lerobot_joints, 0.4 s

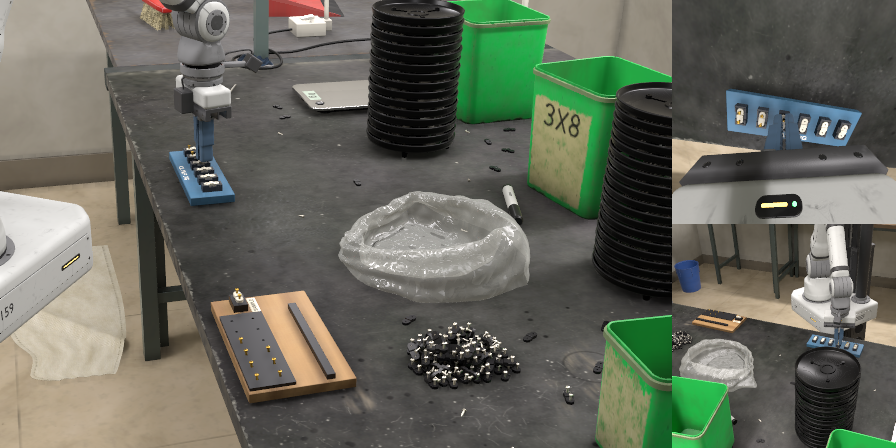R joints -64 21 119 0 40 -167, 253 400 803, 0 0 -100, 77 -63 0, 4. Torso joints 356. Camera 919 -1003 1385, -27 87 -42, 95 31 3
{"j1.pos": -64.1, "j2.pos": 21.0, "j3.pos": 119.1, "j4.pos": 0.2, "j5.pos": 40.1, "j6.pos": -166.7, "grip.pos": 4, "t1.pos": 355.7}

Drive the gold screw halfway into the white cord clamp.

{"j1.pos": -64.3, "j2.pos": 21.3, "j3.pos": 119.0, "j4.pos": -0.2, "j5.pos": 40.0, "j6.pos": -120.4, "grip.pos": 0, "t1.pos": 355.5}
